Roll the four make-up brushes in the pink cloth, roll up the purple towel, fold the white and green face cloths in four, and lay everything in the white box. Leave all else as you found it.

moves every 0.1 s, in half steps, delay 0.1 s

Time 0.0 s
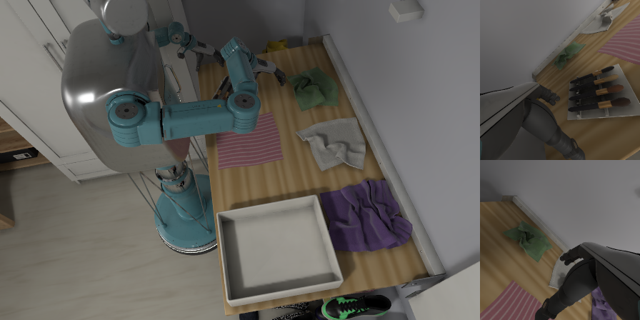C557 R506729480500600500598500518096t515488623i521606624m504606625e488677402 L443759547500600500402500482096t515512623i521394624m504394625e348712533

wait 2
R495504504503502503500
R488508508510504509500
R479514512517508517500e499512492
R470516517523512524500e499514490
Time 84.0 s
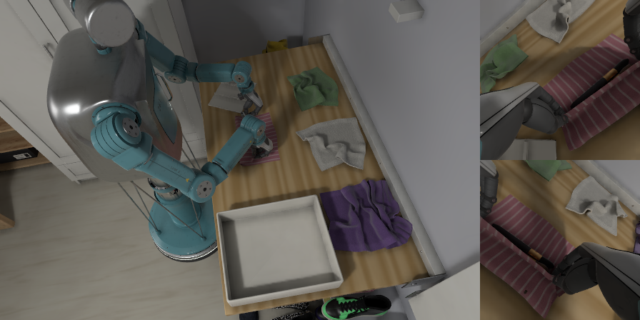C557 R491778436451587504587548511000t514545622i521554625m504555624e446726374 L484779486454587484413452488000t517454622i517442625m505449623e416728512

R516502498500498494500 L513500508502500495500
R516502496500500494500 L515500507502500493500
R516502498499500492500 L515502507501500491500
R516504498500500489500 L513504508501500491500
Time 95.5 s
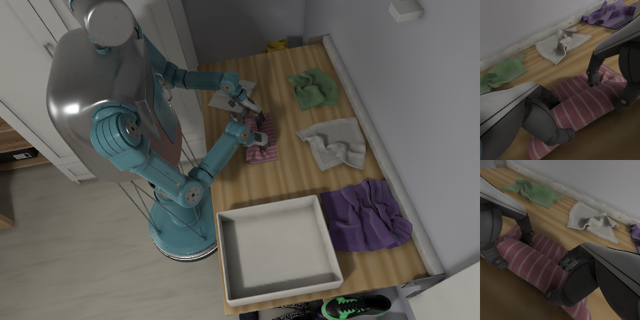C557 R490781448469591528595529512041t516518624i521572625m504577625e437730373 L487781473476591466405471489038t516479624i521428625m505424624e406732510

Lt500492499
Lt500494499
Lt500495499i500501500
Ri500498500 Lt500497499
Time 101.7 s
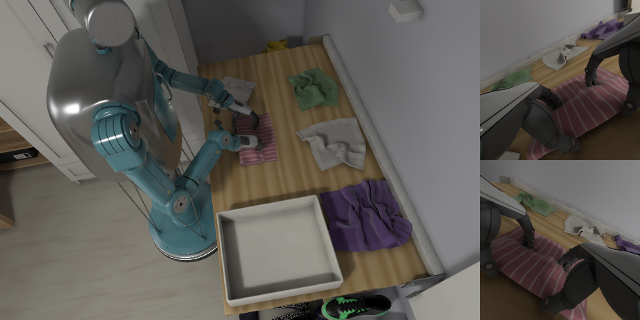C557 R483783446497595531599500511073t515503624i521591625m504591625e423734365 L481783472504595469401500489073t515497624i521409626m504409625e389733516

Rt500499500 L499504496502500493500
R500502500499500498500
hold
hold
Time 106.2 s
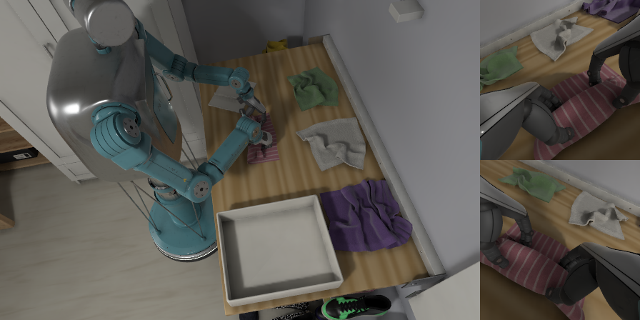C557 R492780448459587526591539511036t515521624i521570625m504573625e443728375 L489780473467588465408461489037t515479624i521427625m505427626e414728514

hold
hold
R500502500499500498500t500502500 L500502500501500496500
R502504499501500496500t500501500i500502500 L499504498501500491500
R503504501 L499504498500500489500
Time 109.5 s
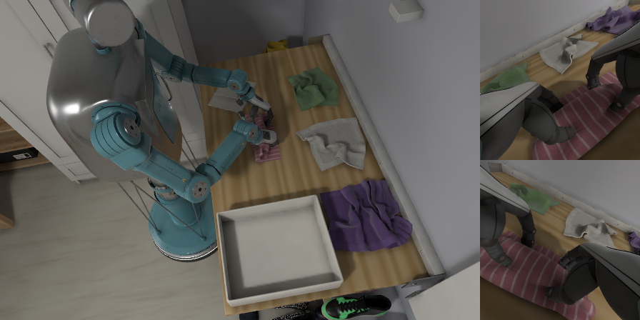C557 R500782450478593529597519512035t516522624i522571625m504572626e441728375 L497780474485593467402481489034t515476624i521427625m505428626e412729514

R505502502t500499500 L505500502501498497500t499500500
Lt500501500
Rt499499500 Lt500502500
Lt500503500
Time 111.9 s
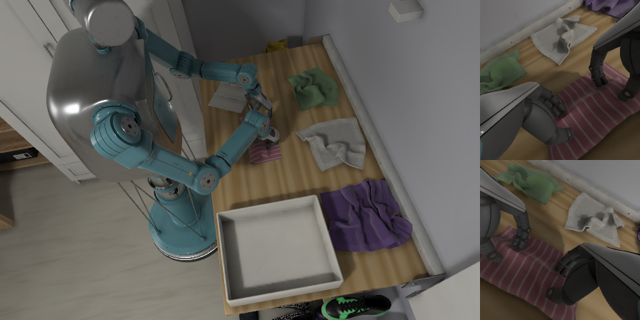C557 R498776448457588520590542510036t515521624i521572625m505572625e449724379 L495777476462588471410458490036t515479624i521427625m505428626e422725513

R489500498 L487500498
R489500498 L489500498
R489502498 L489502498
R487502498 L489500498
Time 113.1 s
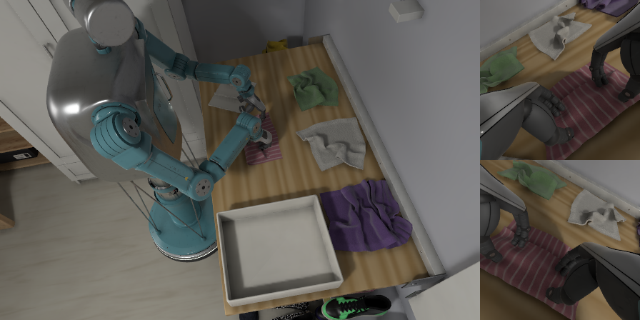C557 R490777446457588520590542510036t515521624i521572625m504572625e444727375 L487777475462588471410458490036t515479624i521427625m504429624e415727515

R487502498 L489502498
R487502498m501501500 L489502498m500497502
R487502498 L487502498m500496502
R489502498 L487502498
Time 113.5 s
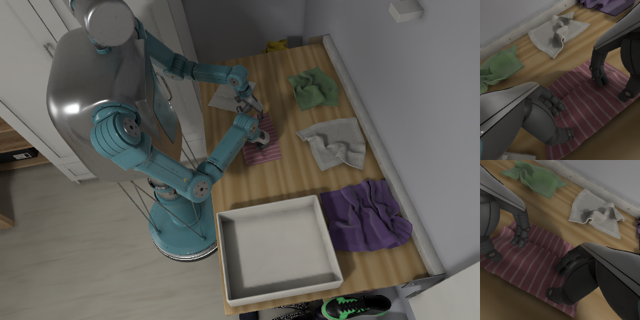C557 R488777446457588520590542510035t515521624i521572625m504571624e442728375 L484777474463588471410458490036t515479624i521427625m504428625e413728516

R489504498m500503501 L487504498
R487504498 L488504496m500496502
R487504498m499504502 L488504496
R486504497 L486504497
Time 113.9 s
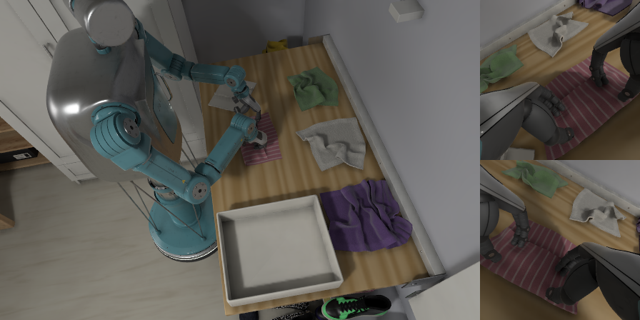C557 R485777446457588520590542510035t515521624i521572625m505571624e441729373 L482777474463588471410458490036t515479624i521427625m504428625e411729516

R488504496m499505502 L486504497m500495501
R486506497 L487504498
R486506497i500501501m500505502 L489504498
R486506497m500506502 L489504498
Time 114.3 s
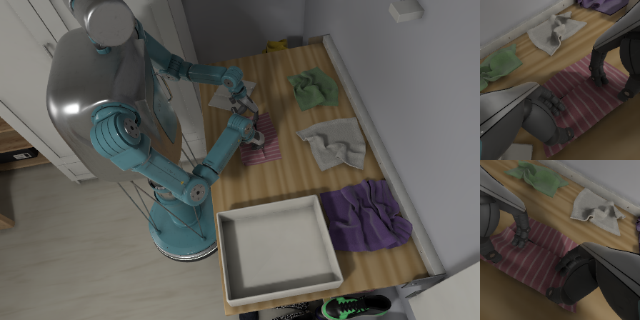C557 R483777445458588520591541510036t515521624i521572625m504571625e439729372 L479777474463588471410459490037t515479624i521427625m504427625e409729517

R486506497 L489504498
R489506498 L487504498
R489506498 L487504498
R487506498m499506502 L487504498m500497501
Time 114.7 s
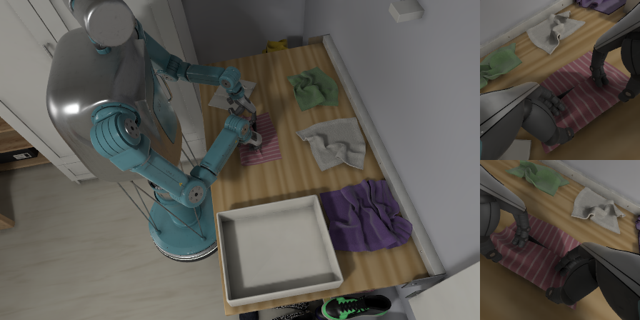C557 R480777445457588520590541510036t515521624i521573626m504572625e438730371 L477777473463588471410458490037t515479624i521427625m504427625e407730517

R490504497m499506502 L491504499
R496502499i500500499
hold
Rm500501500
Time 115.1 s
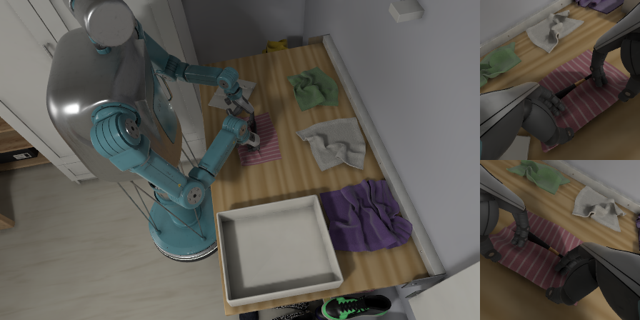C557 R479777444457588520590542510038t515521624i521572625m503576627e437730371 L476777473463588471410458490036t515479624i521427625m504427625e406730517

hold
Rm500499499
hold
Rm501498499
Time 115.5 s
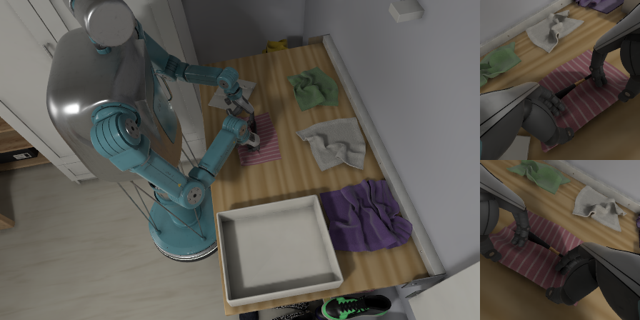C557 R479777444457588520590542510038t515521624i521573625m504576626e437730371 L476777473463588471410458490036t515479624i521427625m504428625e406730517

Rm501498499
hold
Rm500498500
Lm500496502
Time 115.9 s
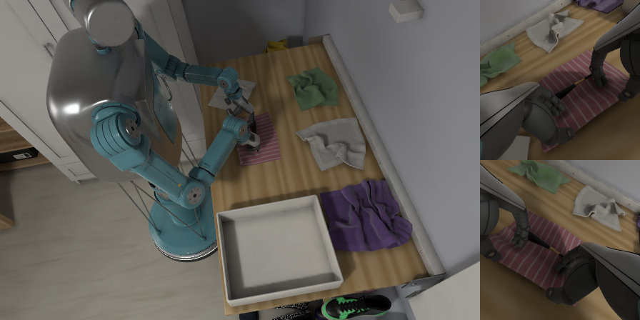C557 R479777444457588520590542510037t515521624i521573625m504573625e437730371 L476777473462588471410458490036t515479624i521427625m504428625e406730517

hold
hold
hold
R495500498 L493502498
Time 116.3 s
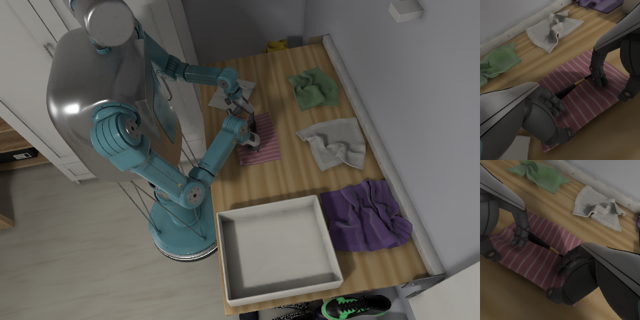C557 R479777444457588520590542510037t515521624i521573625m504573625e437730371 L476777473463588471410458490036t515479624i521427625m504428626e406730517

R489500498 L488502496
R484500497498498501500 L483502495500500500500
R482502498 L483502495m500496500
R483502495499500498500 L484502497m500497500
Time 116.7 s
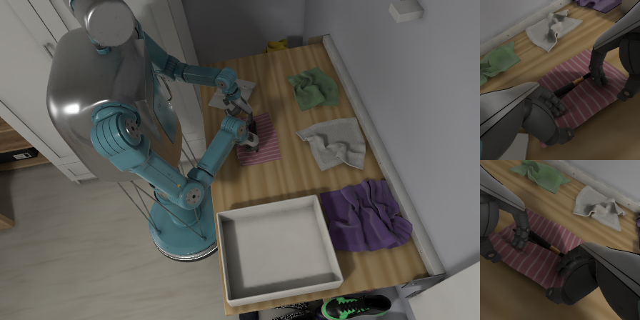C557 R477777444457588519590542511036t515521624i521573625m504572625e435731370 L473777472463588471410458490037t515479624i521427625m504426626e404730518

R483502495e493502487 L486502497500500500500
R484502497m500503501 L483500495m499500500
R484502497 L483500495502500499500
R484502497500500500500m499503501 L484500497m500502499
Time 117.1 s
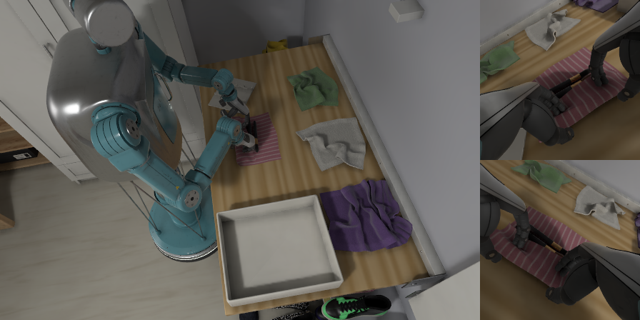C557 R473777443458589519591541511036t515521624i521573625m504571625e434731368 L469777472463588472409459490038t515479624i521427625m504424626e401731518

R482504496m499503501 L484500497m501503499
R482504496499500498500 L484502497499500498500
R482504498m500504501 L484502497
R482504498 L484502497499500498500
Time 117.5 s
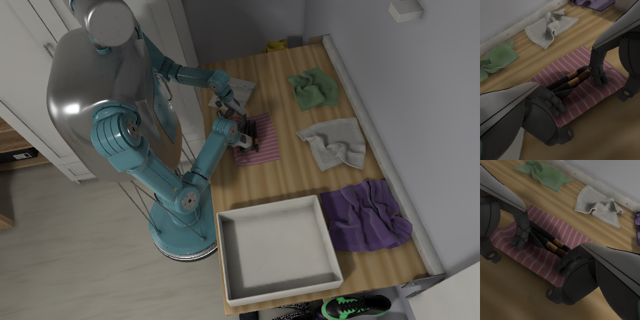C557 R470777443459589519591540510036t515521624i521573625m504572625e431732366 L467778471464589472409460489037t515479624i521427625m504427625e398731518

R482504498502498499500 L484502497501500497500
R482506496501500497500 L486502497
R484504497 L484502497499500498500
R484504497499500498500m500502501 L484502497499500498500
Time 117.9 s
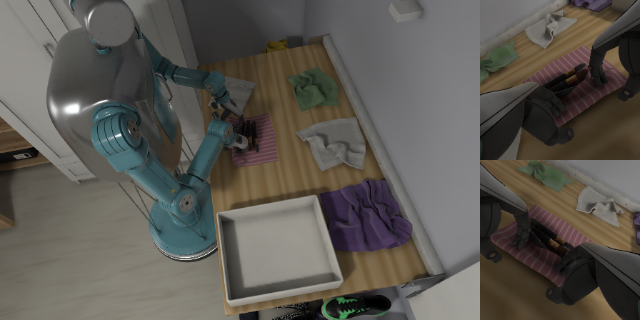C557 R467777442461590520592538511037t515521624i521573625m504574625e429732365 L463778470466590472408461489037t515479624i521427625m504427625e394732519

R482506498 L485502499499500498500
R482506496 L482504498501500497500m499500500
R482506496500500500500m500500501 L484504497
R482508496 L484504497499500498500
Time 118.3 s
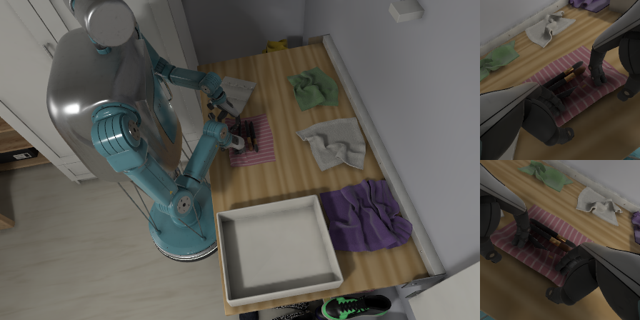C557 R463778441462590519592537511037t515521624i521573625m504574626e426733363 L460779470467590472408463489036t515479624i521427625m504427625e391732519

R482508498501500497500 L484504497499500498500
R482508498 L484504497
R482508496 L484504497499500498500
R482506496500500500500m499501500 L484504497
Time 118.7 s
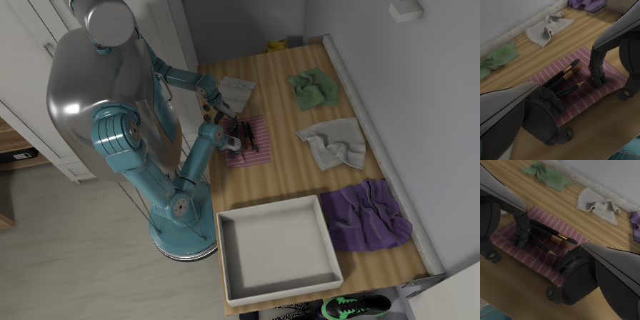C557 R460779441464591520593535511036t515521624i521573625m504572626e423733362 L457779469468591472407464489036t515479624i521427625m503427625e387731520

R484504497 L484502497501500497500m501500500
R482500498501500497500 L482498496501500497500
R482496498 L482494496501500496500
R484492497501500496500m501499499 L484492497
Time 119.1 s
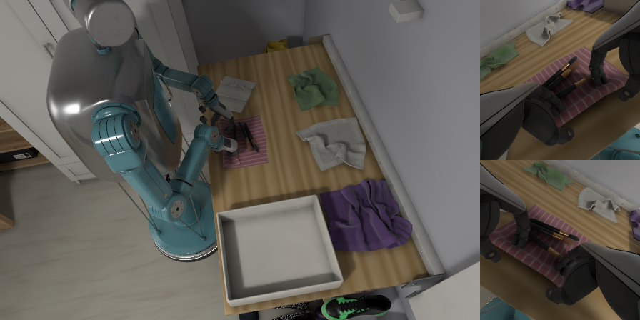C557 R457779440465591520593534511037t515521624i521573625m503573626e420733360 L453779469470591472407466489037t515479624i521427625m504427625e383731521

R487490498 L487492498501500496500
R491490499501500496500 L491490499
R496488499501500496500 L494490500501500496500
R497488499501500496500 L498488501501500496500e497496510
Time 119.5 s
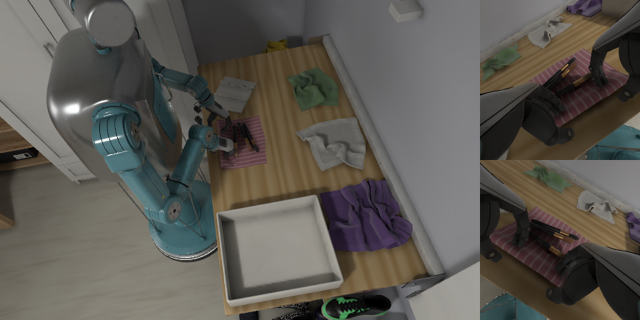C557 R455777440467592521594531511036t515521624i521573625m504572625e418733359 L451777468473592473406469489037t515479624i521427625m504427625e381731521

R498486501500500494500 L500486500501500496500
R498486501500500494500 L500484500500500494500
R497486499500500494500 L497484499500500494500
R497484499500500494500 L497484499500500494500
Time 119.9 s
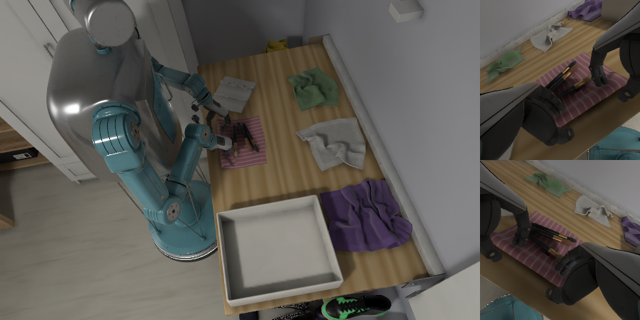C557 R454774440471594521596527511036t515521624i521573625m504572625e418733359 L451774468477593473404473489037t515479624i521427625m504427625e380730523

R498482501500500494500 L500482500502500493500
R500480500502500493500 L500482500502500493500
R500482500502500495500e504498494 L497482499500500494500
R500488500501500496500 L498488501
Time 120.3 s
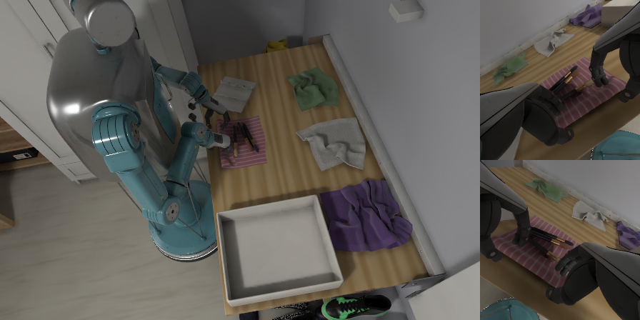C557 R454770440476595521597522511036t515521624i521573625m504572625e417733358 L451771468481595474403478489037t515479624i521427625m504427625e378730523

hold
hold
hold
R505498490499498498500t500499500m500501500 L505500496503500497500t501502500i500499500m500498500
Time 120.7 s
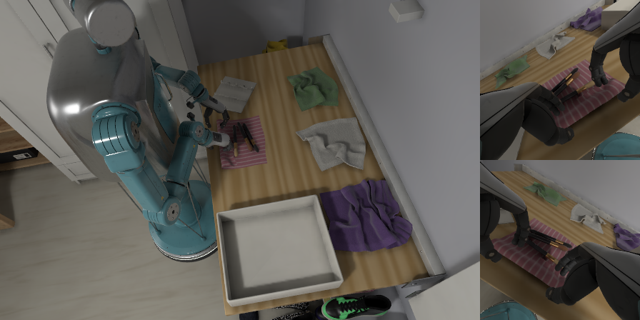C557 R454769440477595521597521511036t515521624i521573625m504572625e418733358 L451769468482595473403479489037t515479624i521427625m504427625e378730523

R510496480499498496500 L513498493508498493500t501503500i500497500m500497500
R516496469498498494500 L520498491510496488500
R523494462495498493500t500501500i500501500 L526498491512496485500t500503500i500497500m500497500
R526494461495496493500t500501500i500500501 L530498489512498485500i500498500
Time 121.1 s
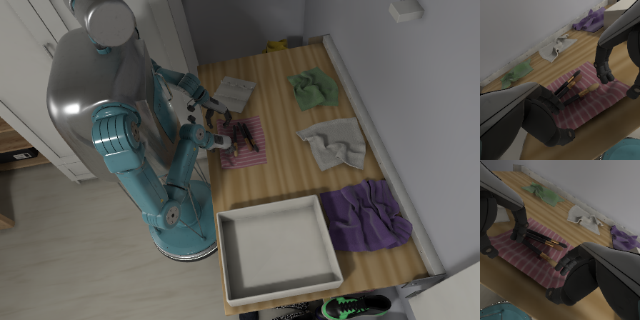C557 R457769434480596519598517513038t515520624i521573625m504573625e419732353 L455769467490597479402487486042t515482624i521424625m504424625e379731520

R529494462497496492500i500501500m500501500 L530498489512498487500t500503500i500497500m500497500
R530496464497498492500t500504500i500498500m500499500 L530500489510498488500
R531496468497498492500t500501500 L530500489511498490500t500502500i500498500m500498500
R532496471497498492500t500503500i500497500m500499500 L531500491510498492500
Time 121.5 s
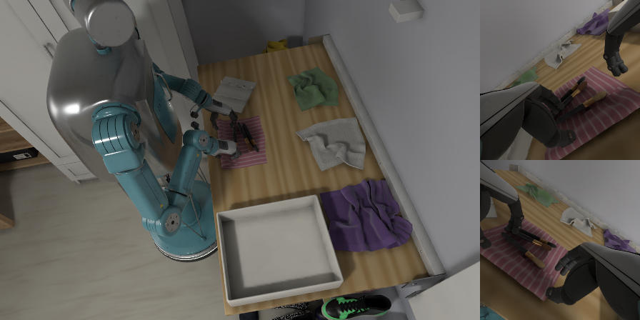C557 R464767426485597517598512514034t515523624i521572625m504573625e421729346 L462769465499599488401497484048t515484624i521422625m504421625e383733515

R534496475497500492500t500499500i500499500m500499500 L533500492509498495500t500502500i500499500
R537498478497502492500e517488483 L536500494507498495500
R538500482498502494500t500499500m500498500 L538502493508498497500i500499500m500499500
R543502484498500494500 L542506493506496500500
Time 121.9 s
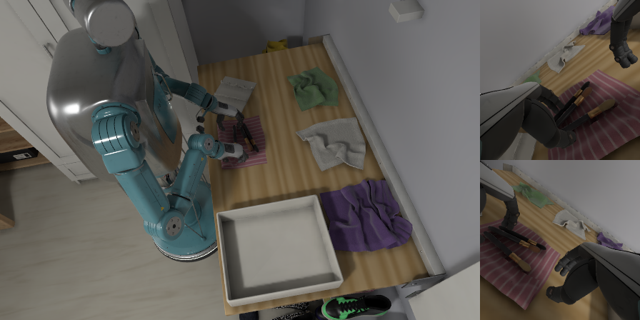C557 R472767422490598515599508514034t515523624i521571625m504572625e424726343 L469769464502600493402501482050t515486624i521421625m504421625e389734510

R548500487499500492500t500501500i500499500 L544508493506496500500
R553500487499502492500t500503500i500498500 L545512495506496500500
R551500488498502494500t500501500i500499500m500499500 L545514495506494500500e542498481
R552500490498500494500t500503500i500498500 L543516495506494500500
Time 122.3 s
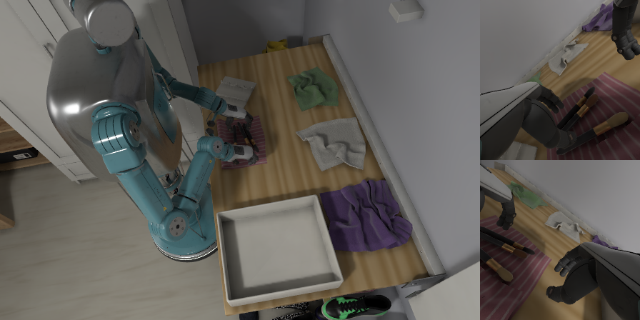C557 R482767419495599514599503513031t515524624i521570625m504570625e428725343 L478772463501600498402501479051t515486624i521420625m504420625e397734505

R549500493t500499500i499500500 L537516495504496501500
R542500498499500496500i499500500 L527516497502496499500
R534500501t500499500i500501500 L518516498
R528500501 L510518499
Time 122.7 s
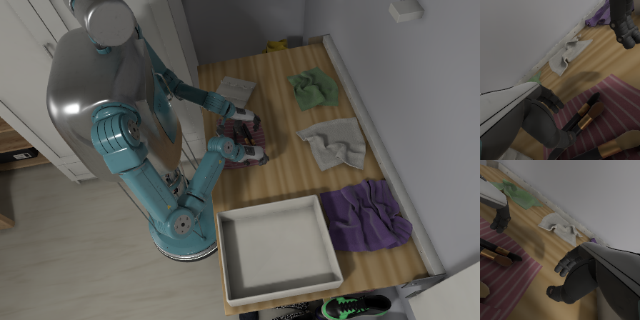C557 R491767418497599513599501513031t515524624i521569625m504570625e433724344 L484775462501600500403501476051t515486624i521420625m504420625e402734502

R522500503i501500500 L504518501502500499500
R520500503 L500518500
R516500503 L500518500500500500500
R513500502 L500522500
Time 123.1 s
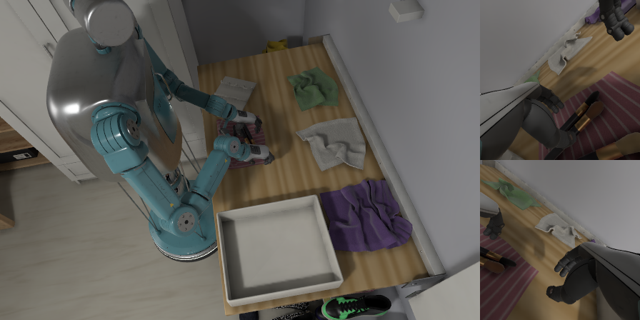C557 R496767419497599513599501513031t515524624i522570625m504570625e435724346 L485779462502600501403502476051t515486624i521420625m504420625e402734501

R511498502 L500522500
R507500502 L498518501
R504500501 L500512500
L500508500
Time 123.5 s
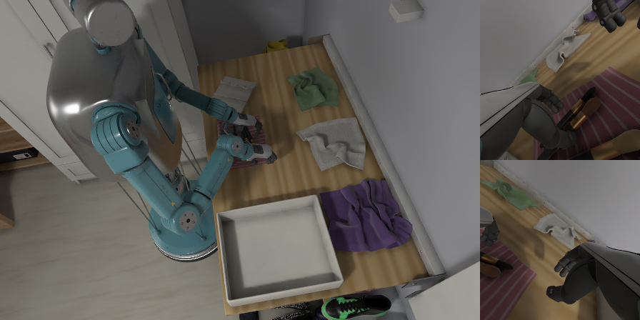C557 R497767419497599514599501513031t515524624i522570625m504570625e436724346 L485783462502600501403502476051t515486624i521420625m504420625e402734501

hold
hold
hold
hold
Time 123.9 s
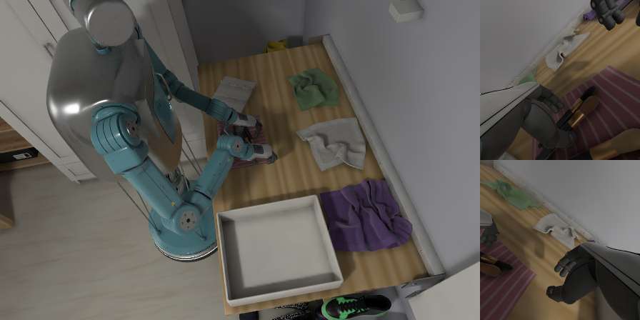C557 R497767419497599513599501513031t515524624i522570625m504570625e436724346 L485783462502600501403502476051t515486624i521420625m504420625e402734501

Lt500498500i500501500m500501500
L498498501t500493500i499504500m500502500
L498498501500502500500t500496500i500504500m500504500
L496500501500504500500t500496500m500501500
L496500499500504500500t500499500m500502500
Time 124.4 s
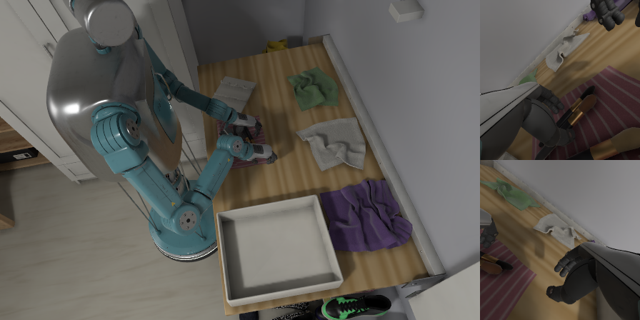C557 R497767419497599513599501513031t515524624i522570625m504570625e436724346 L485783463502600501403502477043t515482624i521424625m504423625e401734501

L496500499500504500500t500501500m500502500
L497500499498506501500t500497500i500503500m500502500
L496500499498506501500t500499500i500502500m500502500
L496500499500506500500t500496500i500504500m500505500
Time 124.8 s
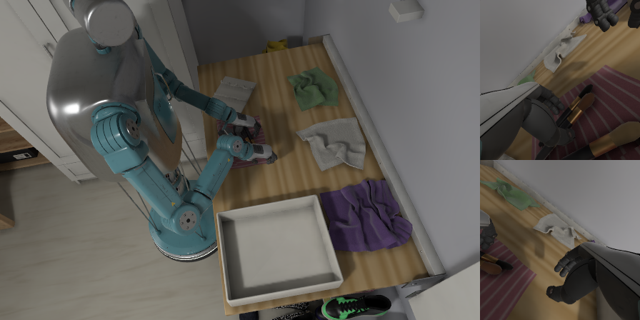C557 R497767419497599513599501513031t515524624i522570625m504570625e436724346 L484783462502600500402502481039t515480624i521426625m504425625e401734503

L496500499500506500500t500499500i500501500m500501500
L495500498500506500500t500495500i500504500m500502500
L493500498500508500500t500497500i500504500m500504500
L493500498500510500500t500496500
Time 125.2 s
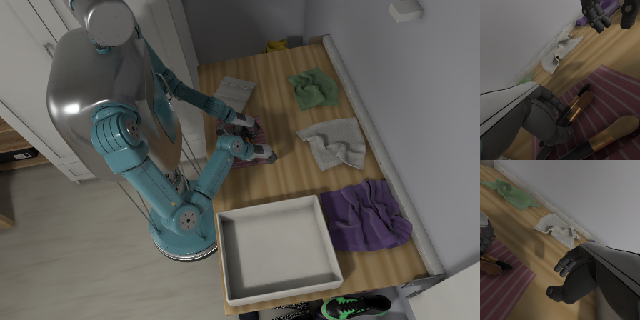C557 R497767419497599513599501513031t515524624i522570625m504570625e436724346 L483783462502600500401502485033t515477624i521430625m504428625e400734504

L493500498500510500500m500501500
Lt500494499i500504499m500501499
Lt500491498i499506498m500501499
Lt500492498
